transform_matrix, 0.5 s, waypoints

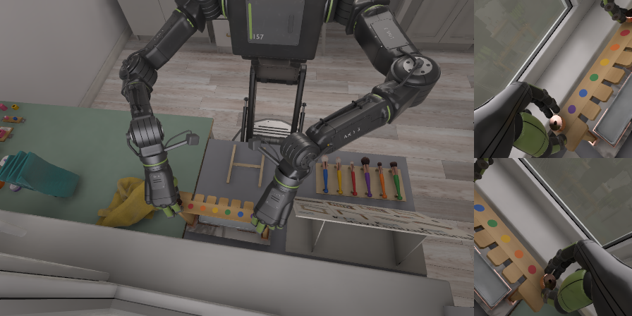R 634 -193 217, 0 0 -100, 95 31 0, 20, tips 14 29 124, 24 64 125, 7 64 125, -9 40 61, -21 40 55. L 629 57 217, -1 1 -100, -92 39 1, 33, tips 15 -23 124, 24 -71 125, 7 -71 125, -10 -40 64, -22 -39 58. Base. Camera 819 71 871, -46 -17 -87, -20 98 -8
right matrix: -0.309 0.951 0.004 0.634 0.951 0.309 -0.004 -0.193 -0.005 0.003 -1.000 0.217; gripper: 0.020; thumb: 0.014 0.029 0.124; index: 0.024 0.064 0.125; middle: 0.007 0.064 0.125; ring: -0.009 0.040 0.061; little: -0.021 0.040 0.055
left matrix: -0.387 -0.922 -0.006 0.629 -0.922 0.387 0.007 0.057 -0.004 0.008 -1.000 0.217; gripper: 0.033; thumb: 0.015 -0.023 0.124; index: 0.024 -0.071 0.125; middle: 0.007 -0.071 0.125; ring: -0.010 -0.040 0.064; little: -0.022 -0.039 0.058
base: 0.000 0.000 0.000

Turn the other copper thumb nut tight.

right matrix: 0.536 0.844 0.003 0.636 0.844 -0.536 -0.003 -0.192 -0.001 0.004 -1.000 0.217; gripper: 0.004; thumb: 0.018 0.043 0.121; index: 0.023 0.056 0.123; middle: 0.006 0.059 0.123; ring: -0.010 0.041 0.058; little: -0.021 0.040 0.051
left matrix: 0.449 -0.894 -0.001 0.631 -0.894 -0.449 0.004 0.057 -0.004 -0.001 -1.000 0.216; thumb: 0.014 -0.023 0.124; middle: 0.007 -0.070 0.125; ring: -0.010 -0.040 0.065; little: -0.021 -0.039 0.060
